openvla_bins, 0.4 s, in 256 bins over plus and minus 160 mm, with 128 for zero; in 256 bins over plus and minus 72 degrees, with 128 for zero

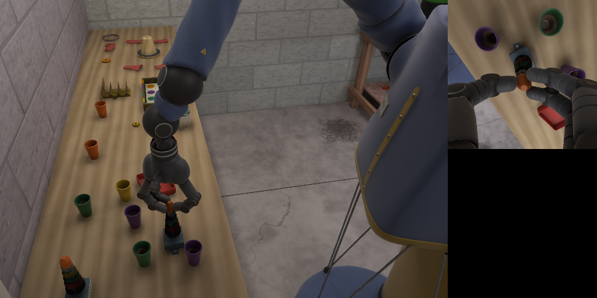R -134 149 924, -1 79 62, -97 -17 20, 12, tips 0 -19 158, 15 15 160, -15 17 161. Camera 1556, 1 -80 -60

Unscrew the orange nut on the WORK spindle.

127 128 128 126 184 172 33 128 125 128 128 131 128 128 130 128
